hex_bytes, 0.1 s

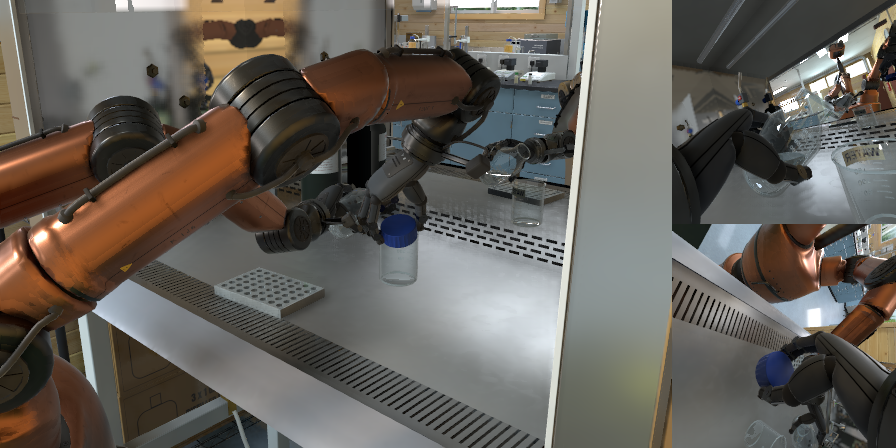R 80 291 868, 15 93 35, -97 20 -12, 44, tips 13 9 105, 20 65 106, 6 65 105, -8 36 47. L 39 361 1171, 65 54 53, 5 67 -74, 58, tips 13 -4 104, 17 -75 105, 3 -75 105, -11 -76 102. Camera 475, 0 31 95, 100 1 0

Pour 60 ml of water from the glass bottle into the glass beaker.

7FF8017FB8058057F3A438008008008008008008008008008008008007FD7FB8018067F6801771800800800800800800800800800800800800
